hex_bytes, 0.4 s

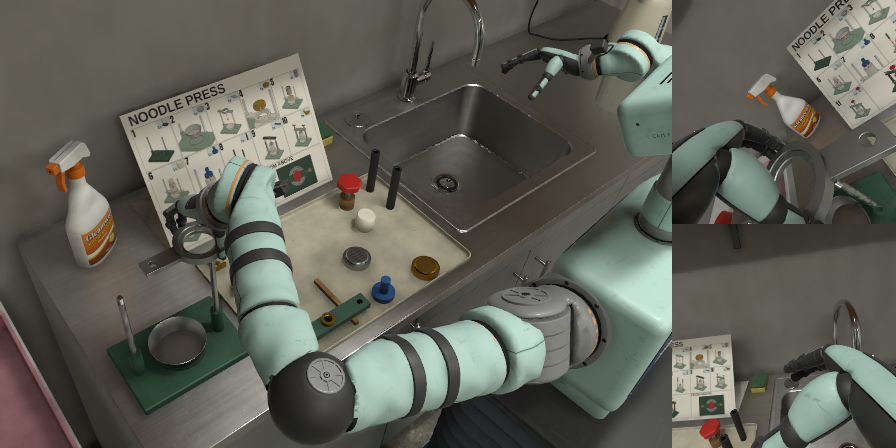R 409 652 1065, -76 60 -26, -35 -3 94, 81, tips 13 -10 103, 18 89 104, 3 90 105. L -153 720 663, -4 100 3, 83 5 -56, 73, tips 13 4 105, 18 -82 105, 3 -82 105. Base. Camera 996, 6 71 70, 100 -8 0

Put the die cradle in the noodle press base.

8037FE8028008008000008008008008008008008008008005CA7008AF800800800457800800800800800800800800800800800800
